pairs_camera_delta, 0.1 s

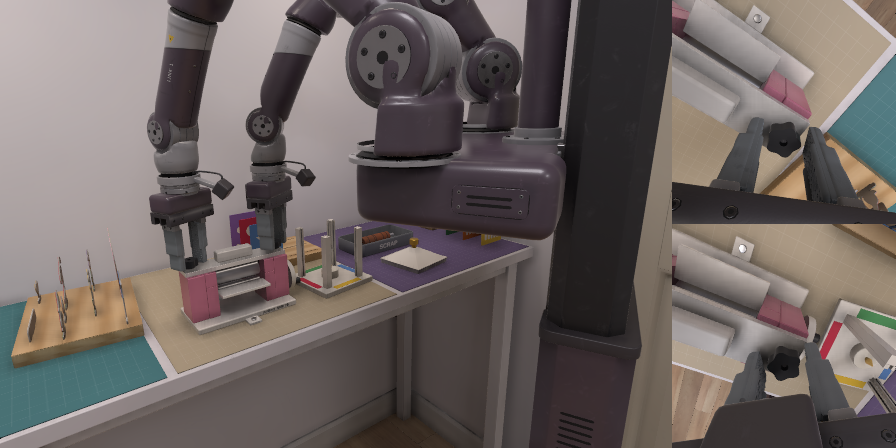R -124 32 875, 3 96 27, 36 -26 90, 38. L -261 62 782, 2 96 27, -52 25 -82, 38. Base. Camera 388, -3 -96 -27

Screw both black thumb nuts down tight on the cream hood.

R: position x=+0 y=+1 z=+0 rotation rx=-0.9 ry=-28.1 rz=-8.0 | L: position x=+0 y=+0 z=+1 rotation rx=-0.6 ry=-27.8 rz=-8.4 | base forward=+0 left=+0 turn_left=+0.0
